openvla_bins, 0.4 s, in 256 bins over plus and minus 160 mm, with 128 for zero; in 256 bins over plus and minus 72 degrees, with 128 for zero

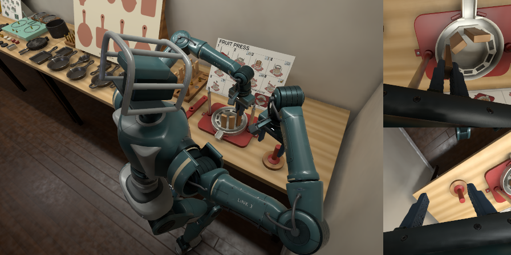R 256 58 710, 8 63 78, -60 -59 54, 69. L 221 -72 1013, 9 63 77, -62 -58 53, 11. Base. Camera 896, -8 -64 -77

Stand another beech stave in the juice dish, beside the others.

128 128 128 128 128 128 159 129 131 132 127 127 128 0 128 128 128
